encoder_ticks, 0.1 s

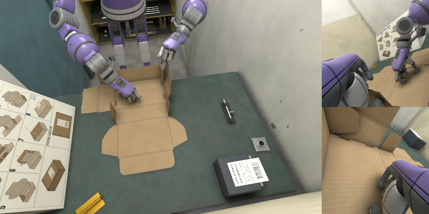R joints 63 16 -59 58 64 -50 -27, 566 -19 861, 0 0 -100, 58 81 0, 23, tips 14 21 105, 17 74 106, 6 44 72, -10 41 64. L joints 31 44 -20 105 74 -44 -28, 507 163 1003, 33 -32 -89, -63 63 -46, 28, tips 16 -17 106, 16 -77 108, 6 -43 74, -10 -41 66. Torso joints 516. Base. Camera 1073 72 1557, -52 6 -85, 16 99 -3
2767,2227,1380,2712,2781,1480,1744,23,14,21,105,17,74,106,6,44,72,-10,41,64,2399,2545,1825,3239,2887,1545,1730,28,16,-17,106,16,-77,108,6,-43,74,-10,-41,66,516,0,0,2048

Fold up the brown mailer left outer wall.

2758,2226,1377,2704,2782,1487,1735,26,16,19,106,16,76,107,6,44,72,-10,41,64,2455,2493,1770,3248,2781,1500,1825,27,16,-18,106,16,-76,108,6,-43,74,-10,-41,65,516,0,0,2048
